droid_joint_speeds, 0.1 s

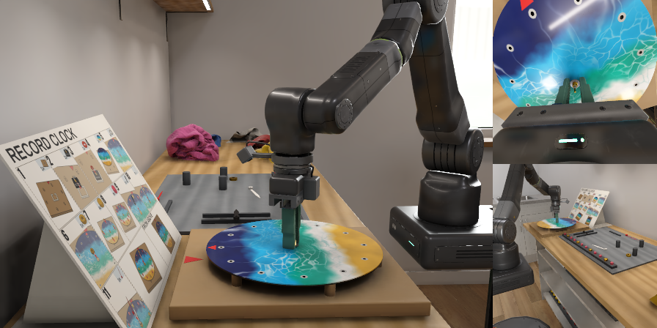R joints -46 46 69 0 64 69, 511 372 60, 0 0 -100, -38 -92 0, 18. Torso joints 413. Base. Camera 607 1142 344, -2 -98 -19, -100 3 0

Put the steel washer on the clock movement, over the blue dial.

[0.00, 0.00, 0.00, 0.00, 0.00, 0.00, 0.72, 0.000, 0.000, 0.000, 0.00]
